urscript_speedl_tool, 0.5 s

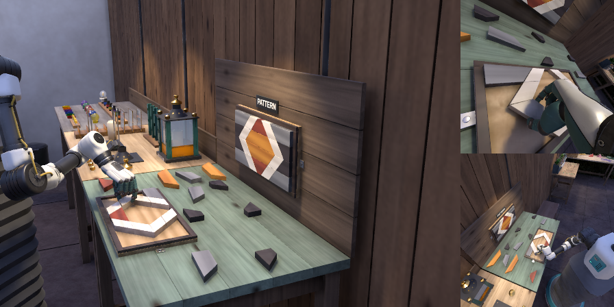R -369 583 1512, 3 100 -2, 93 -3 -36, 23, tips 16 20 124, 16 71 125, 6 45 62, -10 42 56, -22 41 51. Base. Camera 622, 0 27 96, 100 1 0

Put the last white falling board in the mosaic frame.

speedl(in_tool([-0.001, 0.000, 0.006, 0.00, 0.00, 0.00]), a=5)
rq_move(235)
set_thumb([-0.002, -0.011, 0.002])
set_index([-0.003, 0.011, 0.004])
set_middle([0.000, 0.000, 0.000])
set_ring([0.000, 0.000, 0.000])
set_little([0.000, 0.000, 0.000])
set_base([0.000, 0.000, 0.000])
